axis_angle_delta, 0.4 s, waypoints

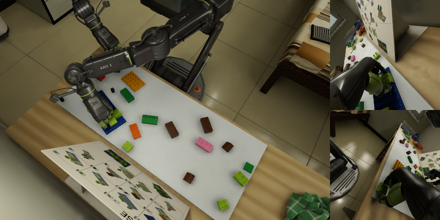R 330 -125 32, 0 0 -100, 3 100 0, 24, tips 15 19 124, 15 73 126, 7 43 74, -10 40 66, -22 39 59. L 629 77 36, -1 1 -100, -25 -97 0, 18, tips 15 -24 124, 16 -68 126, 7 -45 63, -10 -43 56, -22 -41 51. Base. Camera 808 480 877, -39 -25 -89, -58 81 3

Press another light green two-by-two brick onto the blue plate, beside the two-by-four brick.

right position: -0.1 0.0 -0.2; rotation: 0.01 -0.95 0.30 0.1; gripper: 1.3; thumb: -0.1 0.7 0.0; index: 0.0 -1.1 0.0; middle: 0.0 0.0 0.0; ring: 0.0 0.0 -0.1; little: 0.0 0.0 -0.1
left position: 0.0 0.0 2.2; rotation: -0.56 -0.82 -0.08 0.6; gripper: 3.4; thumb: 0.0 1.0 0.0; index: -0.1 -1.1 -0.1; middle: 0.0 -0.1 0.8; ring: 0.0 0.2 0.8; little: 0.1 0.2 0.6
base: 0.0 0.0 0.0
